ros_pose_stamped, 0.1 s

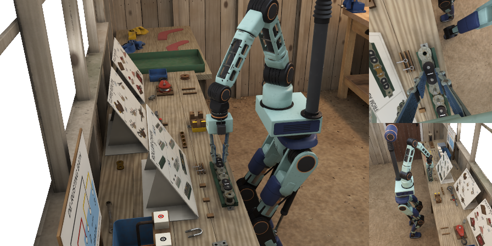R 339 269 78, 0 1 -100, -100 -1 0, 28. Base. Camera 598 1734 1007, -8 -88 -46, -99 10 -3
pose: {position: {x: 0.3387, y: 0.2687, z: 0.0778}, orientation: {x: -0.711, y: 0.703, z: 0.003, w: 0.003}}
gripper: {position: 0.0275}
base: {forward: 0.0000, left: 0.0000, turn_left: 0.000}

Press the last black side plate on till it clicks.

pose: {position: {x: 0.3393, y: 0.2694, z: 0.0804}, orientation: {x: -0.711, y: 0.703, z: 0.003, w: 0.003}}
gripper: {position: 0.0133}
base: {forward: 0.0000, left: 0.0001, turn_left: 0.000}
